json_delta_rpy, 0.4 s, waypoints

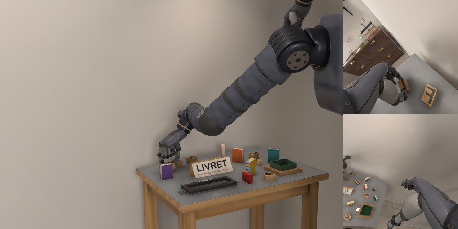R 438 58 1302, 0 0 -100, 100 0 0, 96, tips 15 -12 123, 21 106 124, 4 106 125, -13 107 122, -28 104 102. L 533 507 838, 0 0 -100, 19 -98 0, 21, tips 15 -22 124, 15 -71 125, 6 -44 69, -10 -40 61, -21 -39 55. Camera -1010 715 1340, 97 -14 -20, -15 -99 -3

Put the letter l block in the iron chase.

{"right": {"position": {"x": -0.3, "y": 0.0, "z": 0.1}}, "left": {"position": {"x": -15.8, "y": -14.6, "z": 58.5}, "rotation": {"roll": 1.0, "pitch": -0.1, "yaw": -7.0}, "grip": 0.06, "thumb": {"thumb_x": 1.2, "thumb_y": -17.0, "thumb_z": -3.8}, "index": {"index_x": 2.1, "index_y": 16.9, "index_z": -3.9}, "middle": {"middle_x": 0.0, "middle_y": 0.0, "middle_z": -3.5}, "ring": {"ring_x": 0.0, "ring_y": -0.5, "ring_z": -3.4}, "little": {"little_x": -0.4, "little_y": -1.1, "little_z": -2.9}}}
